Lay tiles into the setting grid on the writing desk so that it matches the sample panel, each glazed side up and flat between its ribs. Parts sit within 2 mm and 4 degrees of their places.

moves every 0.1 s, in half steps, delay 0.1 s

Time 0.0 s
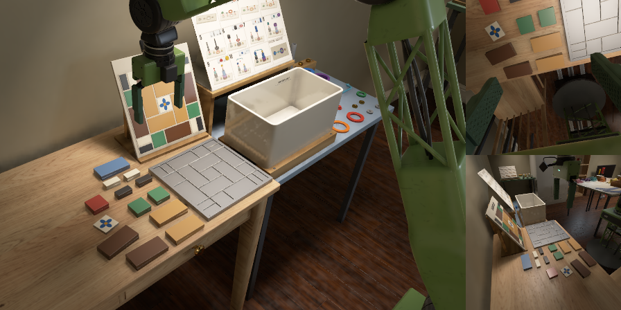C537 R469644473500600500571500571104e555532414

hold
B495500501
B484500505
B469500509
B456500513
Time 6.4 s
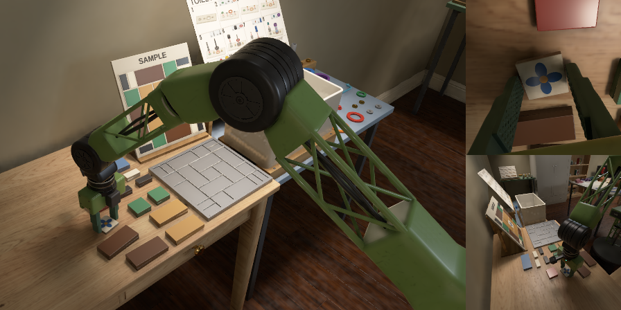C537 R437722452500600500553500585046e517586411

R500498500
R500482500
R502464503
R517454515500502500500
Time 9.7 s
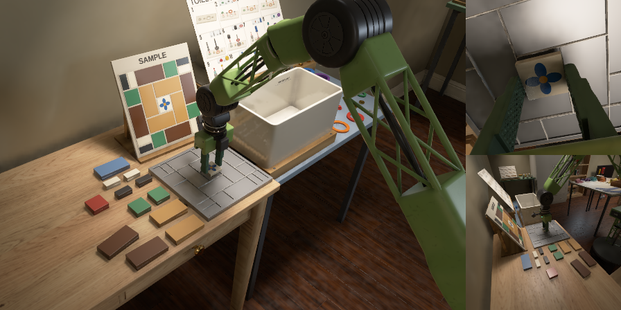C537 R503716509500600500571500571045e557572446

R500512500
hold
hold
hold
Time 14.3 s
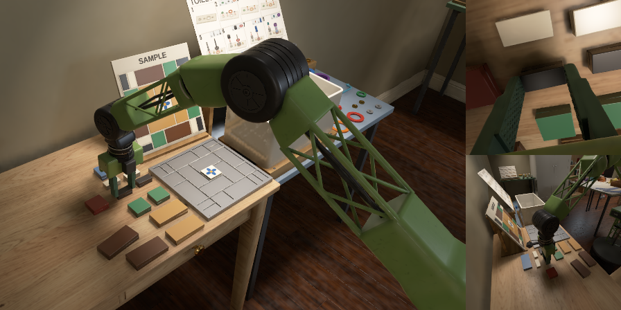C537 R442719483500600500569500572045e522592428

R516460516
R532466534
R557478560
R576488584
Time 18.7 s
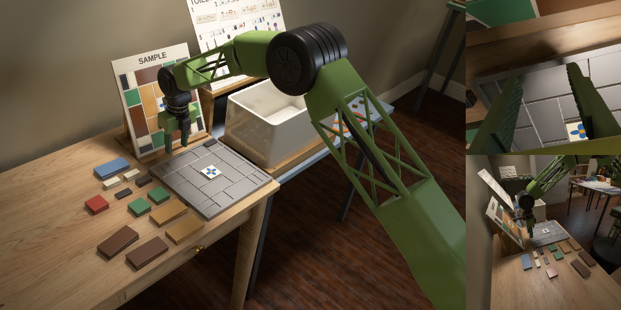C537 R472712524500600500571500570050e542592451

R405506424
R412510429
R425512439
R450512461
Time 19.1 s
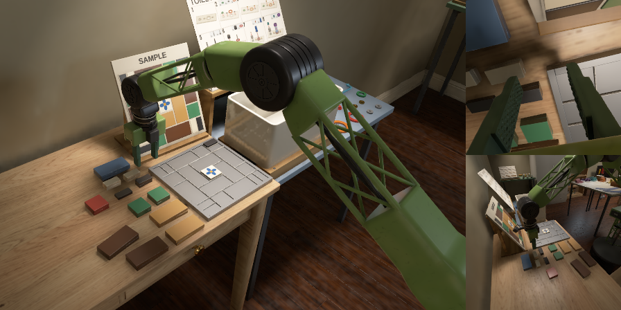C537 R452713508500600500571500570050e529596442

R474512479
R490510492
hold
hold
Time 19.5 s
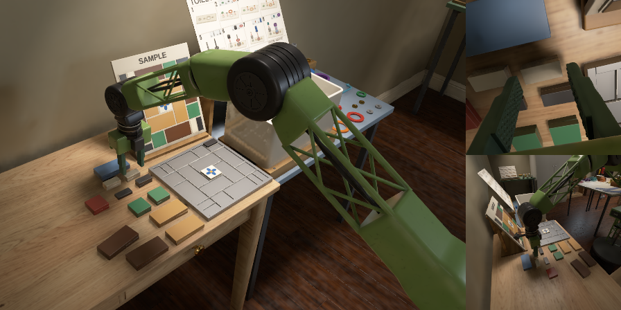C537 R445716502500600500571500570050e525599439

hold
R500512500500500500503
R502522499
R500522500
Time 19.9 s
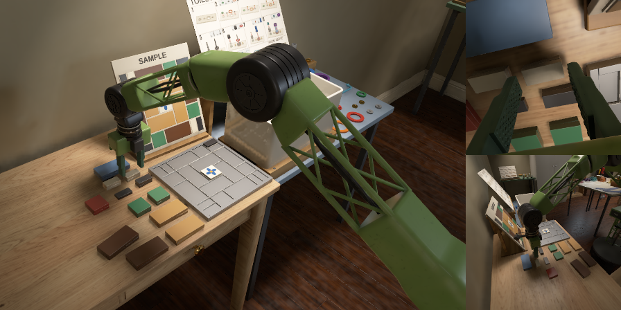C537 R445717502500600500571500570053e525599439

R500512500
hold
hold
hold
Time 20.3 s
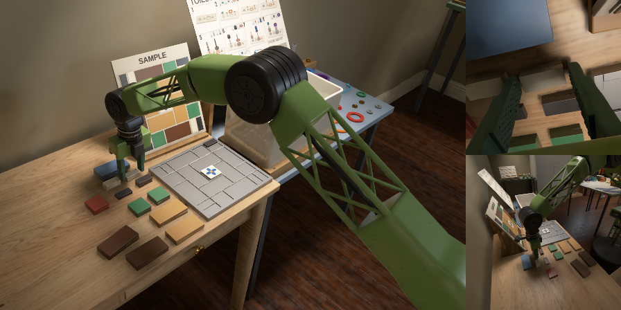C537 R445720502500600500571500570053e524601439

R500500500500500500482
hold
hold
hold
hold
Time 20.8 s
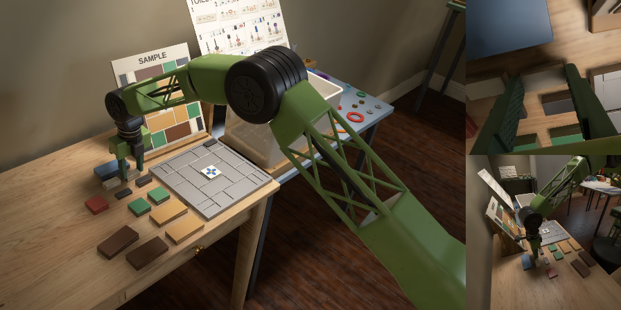C537 R445720502500600500571500570045e524601439

hold
R500490500
R500472500
R511462505
R527464518
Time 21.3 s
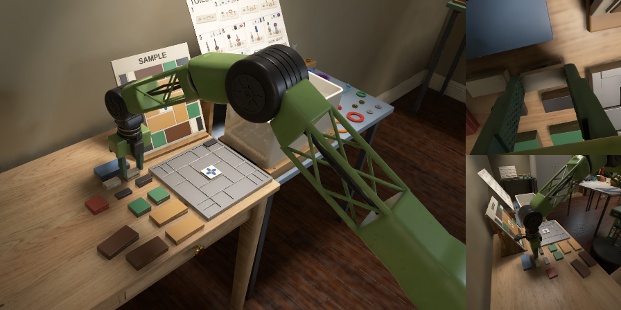C537 R445717502500600500571500570045e525599439

R553474536
R583482555
R601488567
R606496571
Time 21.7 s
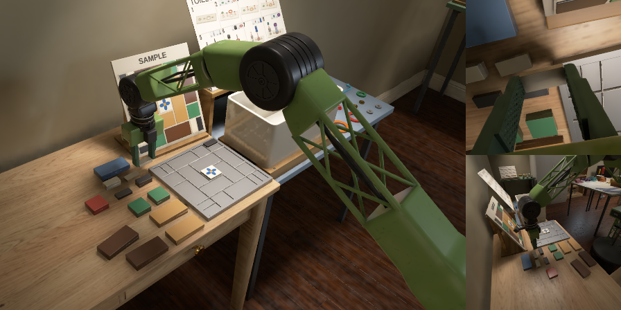C537 R456711509500600500571500570045e532593442

R605500569
R605498569
R605500569
R605504570
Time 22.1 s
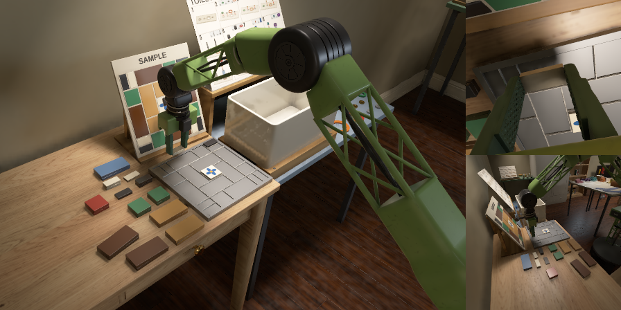C537 R478710524500600500571500570045e546588451

R600508566500498500500
R589514561
R569518545
R541520525
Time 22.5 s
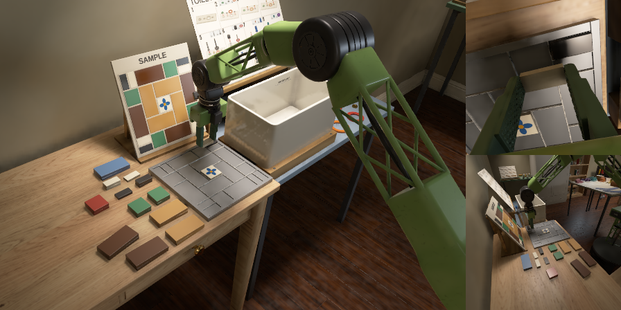C537 R499712539500600500570500571045e558587461

R518514512
hold
R501502502
hold
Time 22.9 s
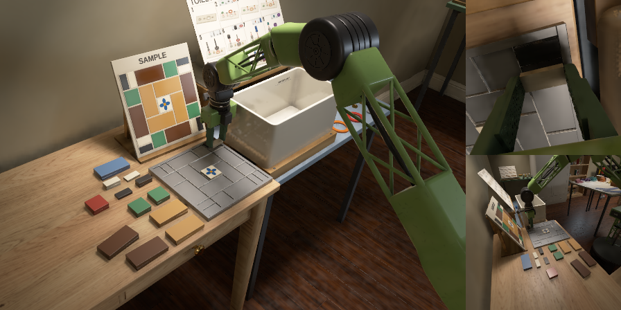C537 R505715542500600500570500571045e560588464

hold
R500512500
R500520500
R500520500
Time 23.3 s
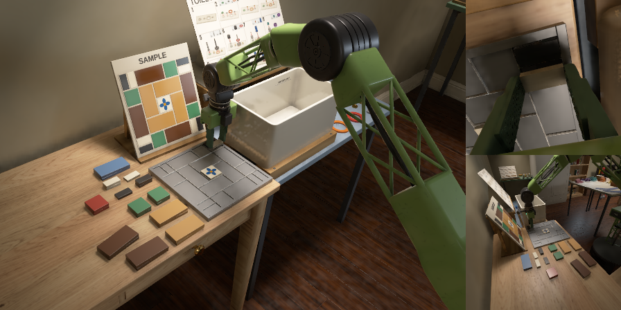C537 R505717542500600500570500571045e560589464

R500512500500502500500
hold
hold
R500502500500500500510
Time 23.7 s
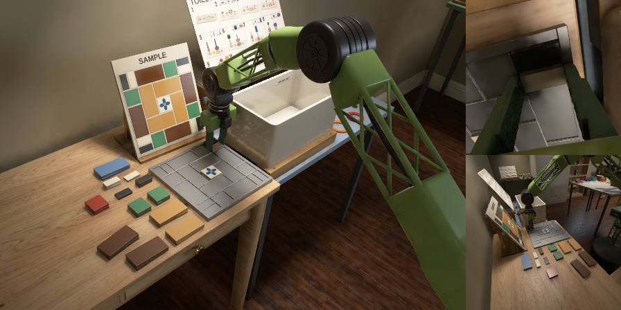C537 R505719542500600500571500570045e560590465

R500502500500500500505
hold
hold
R500496500
R500484500
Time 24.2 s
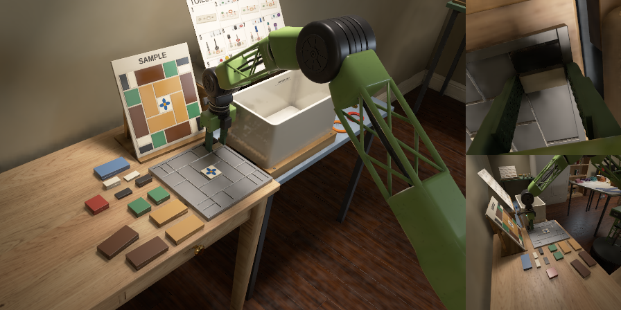C537 R505719542500600500571500570050e560590465

R496470498
R484470487
R467478469
R441486448
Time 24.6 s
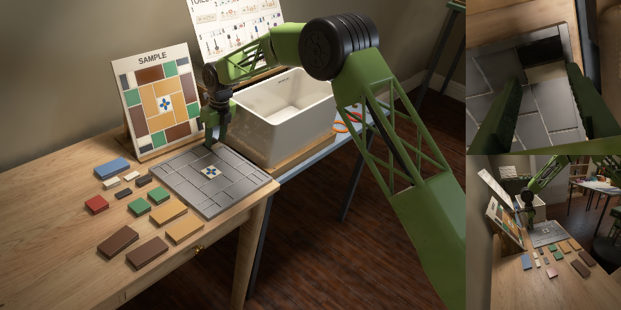C537 R504714541500600500571500570050e560588463

R422490430
R412496422
R412498422500502500500
R412500422
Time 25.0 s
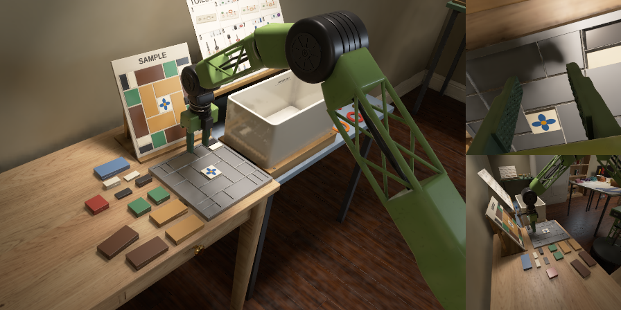C537 R489712528500600500571500570050e551585454

R413500421
R413502421
R414504423500502500500
R422508430
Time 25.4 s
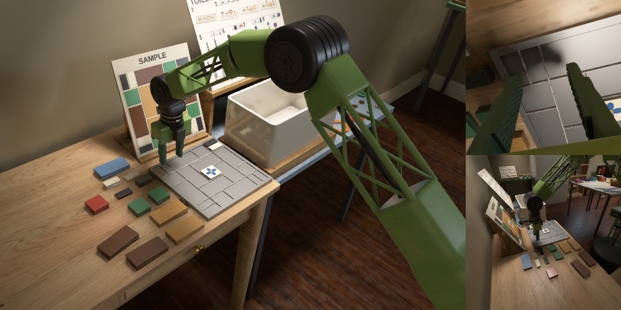C537 R470712511500600500572500570050e540586444

R433512439
R453514459
R476514478
R493508493
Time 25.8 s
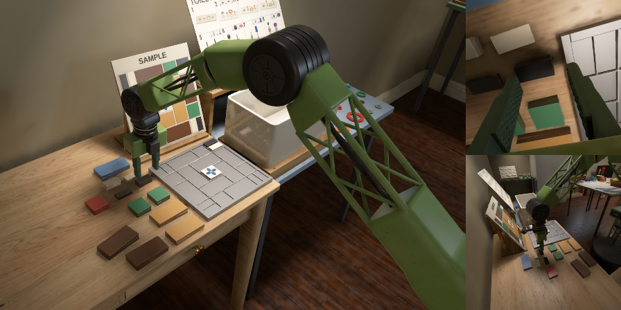C537 R455714498501600500572499569050e531589436

hold
hold
hold
R500512500498500501503
R500522500
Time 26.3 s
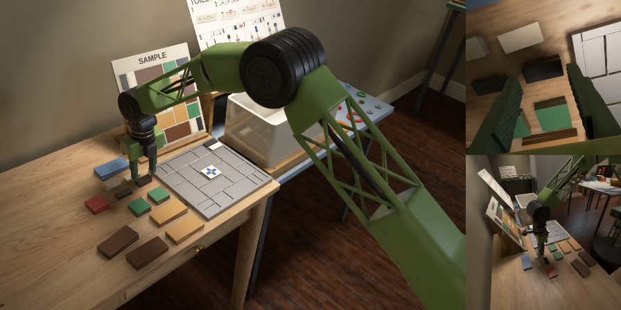C537 R454715497500600500572500569050e530589436

R498522501
R498512501
R500506500
hold
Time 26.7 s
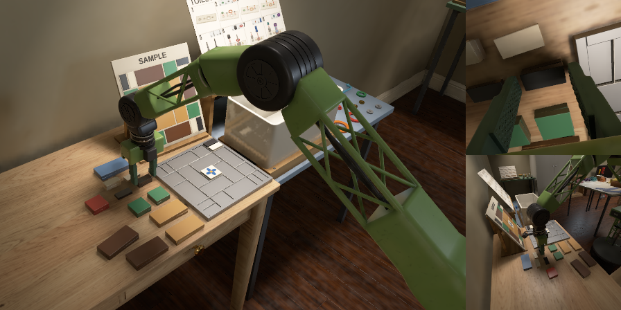C537 R454719497500600499572500569053e529592437

hold
hold
R500500500500498500483
hold
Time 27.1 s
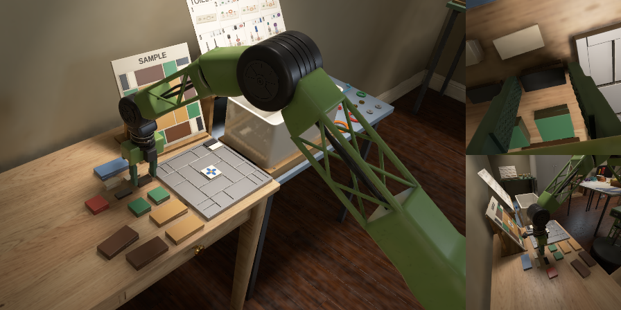C537 R454720497500600500572500569053e529592437

hold
hold
R500498500
R500482500
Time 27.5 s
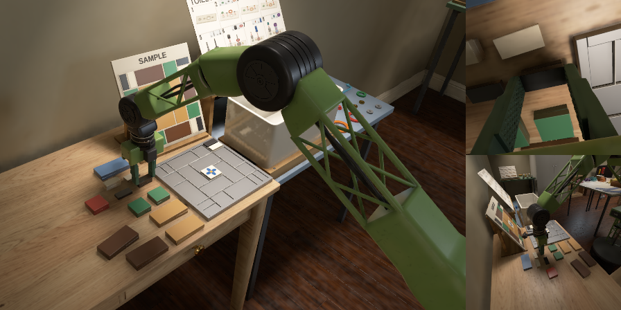C537 R454720497500600500572500570045e529592437

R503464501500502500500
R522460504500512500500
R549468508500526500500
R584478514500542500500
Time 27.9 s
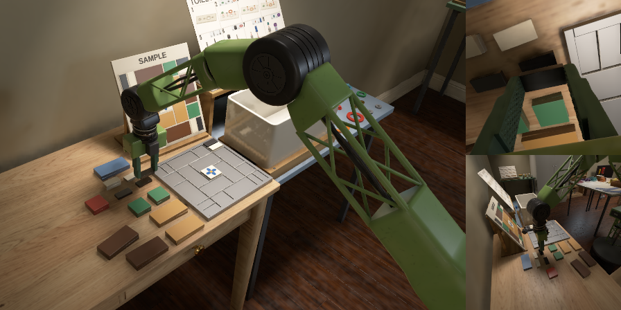C537 R458713497500600500576500565045e531588436

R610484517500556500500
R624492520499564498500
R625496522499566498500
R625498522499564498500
